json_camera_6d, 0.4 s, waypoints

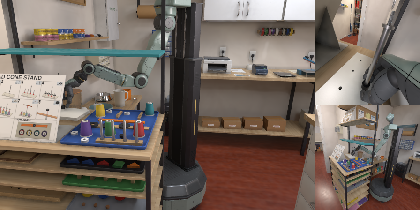R -549 -1 1382, -7 100 -6, -98 -6 18, 31, tips 19 31 148, 30 81 150, 8 81 149, -13 49 79. Base. Camera 1327, 0 -95 -31
{"arm": {"position": [-0.549, -0.001, 1.382], "rotation": [-0.171, -0.074, -0.982, -0.983, -0.061, 0.176], "gripper": 0.031, "thumb": [0.019, 0.031, 0.148], "index": [0.030, 0.081, 0.150], "middle": [0.008, 0.081, 0.149], "ring": [-0.013, 0.049, 0.079]}, "base": [0.000, 0.000, 0.000]}

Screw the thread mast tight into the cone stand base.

{"arm": {"position": [-0.552, -0.001, 1.383], "rotation": [0.304, -0.091, -0.948, -0.946, 0.092, -0.312], "gripper": 0.030, "thumb": [0.019, 0.031, 0.148], "index": [0.030, 0.081, 0.150], "middle": [0.008, 0.081, 0.150], "ring": [-0.013, 0.049, 0.079]}, "base": [0.000, 0.000, 0.000]}
